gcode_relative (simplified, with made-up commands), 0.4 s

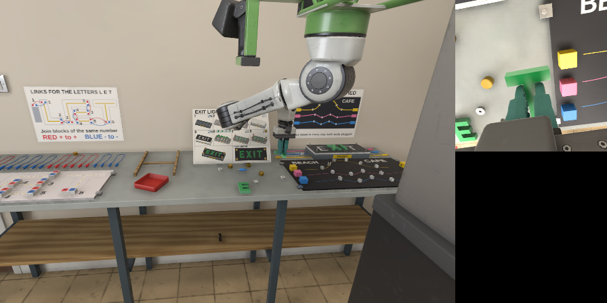R 778 -65 114, 0 0 -100, 2 -100 0, 13. Base. Camera -298 330 537, 93 -11 -36, -11 -99 2

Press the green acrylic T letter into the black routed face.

G91 G1 X35.2 Y-80.3 Z-0.4 A-0.2 B0.1 C-1.0 S0.0
